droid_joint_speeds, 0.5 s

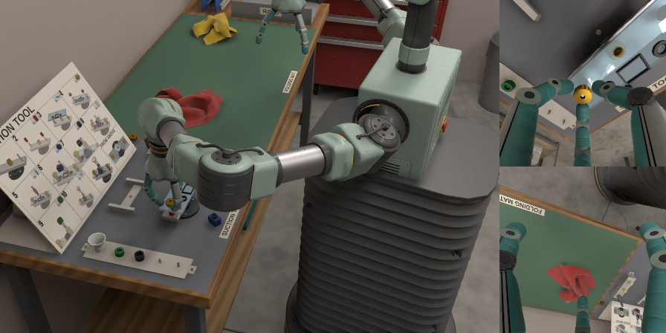R joints 112 41 -77 109 -118 140 110, 410 -191 1058, 0 0 -100, 0 100 0, 142, tips 0 -82 147, 71 41 147, -71 41 147. L joints 117 63 -118 105 -111 100 -85, 455 382 883, 0 0 -100, -5 -100 0, 28, tips 0 22 146, 19 -11 147, -19 -11 146. Torso joints 250. Base. Camera -160 1190 1784, 35 -70 -63, -90 -45 0

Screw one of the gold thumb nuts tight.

[0.01, 0.00, 0.00, 0.00, 0.00, 0.00, 0.00, 0.00, 0.000, 0.000, 0.000, 0.000, 0.000, 0.000, 0.000, 0.000, 0.000, -0.15, 0.03, 0.22, -0.01, -0.11, 0.13, 2.16, 0.79, 0.000, 0.002, 0.000, 0.000, 0.000, 0.000, -0.002, 0.000, 0.000, -0.002, 0.000, 0.000, 0.000]
